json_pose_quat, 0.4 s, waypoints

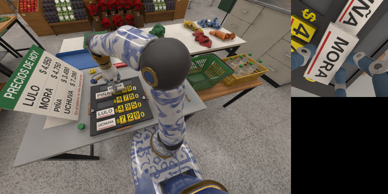R 433 191 78, 4 -3 -100, 100 5 4, 38, tips 0 -46 147, 15 9 149, -14 10 148. Base. Camera 7 130 533, 52 -17 -84, -30 -95 0
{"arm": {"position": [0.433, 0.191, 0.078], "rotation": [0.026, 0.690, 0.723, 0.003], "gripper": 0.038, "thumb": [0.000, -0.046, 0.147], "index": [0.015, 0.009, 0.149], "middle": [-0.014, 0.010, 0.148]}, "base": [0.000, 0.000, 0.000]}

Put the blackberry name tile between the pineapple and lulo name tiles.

{"arm": {"position": [0.381, 0.271, 0.061], "rotation": [0.021, 0.711, 0.702, 0.003], "gripper": 0.024, "thumb": [0.000, -0.040, 0.146], "index": [0.013, 0.005, 0.147], "middle": [-0.013, 0.007, 0.147]}}
